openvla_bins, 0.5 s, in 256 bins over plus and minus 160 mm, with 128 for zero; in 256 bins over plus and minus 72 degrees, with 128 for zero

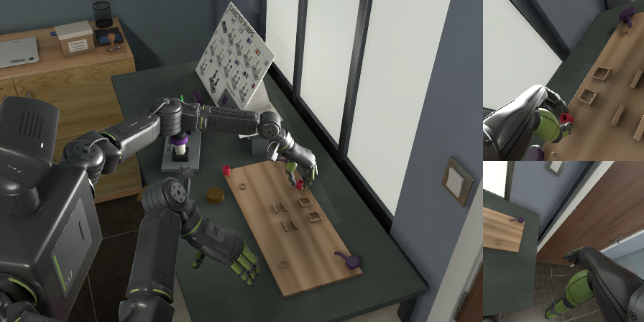R -34 217 1132, 0 76 65, 99 10 -11, 96, tips 15 -12 123, 21 106 124, 4 106 125, -13 107 122, -28 104 102. L 178 66 1689, -1 75 66, -99 -10 10, 18, tips 15 -29 124, 21 -62 125, 4 -61 125, -13 -59 122, -28 -60 110. Base. Camera 1183, 0 -76 -65

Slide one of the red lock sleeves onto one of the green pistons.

128 128 128 128 128 128 255 128 128 128 128 128 128 128 128 128 128 128 128 128 128 128 100 98 117 129 117 117 3 129 123 127 128 130 127 128 128 128 128 129 128 128 128 128 128 128 128
